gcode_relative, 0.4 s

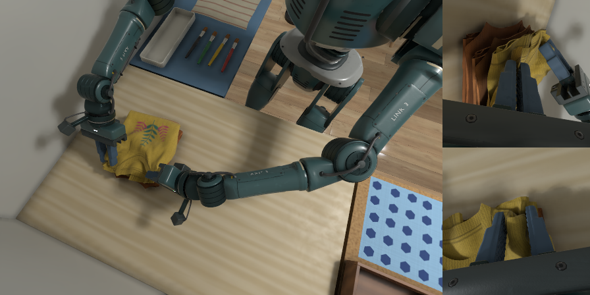R 690 -231 70, 50 30 -81, 34 -93 -13, 24. L 637 -98 79, 34 -79 -51, 20 -46 86, 3. Base. Camera 631 146 684, -29 -25 -93, -68 74 1

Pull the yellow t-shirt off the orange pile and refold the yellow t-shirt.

T1 G91 G1 X-1.4 Y2.0 Z0.8
T2 G91 G1 X0.0 Y0.0 Z0.0 A0.0 B0.0 C0.0 S0.0
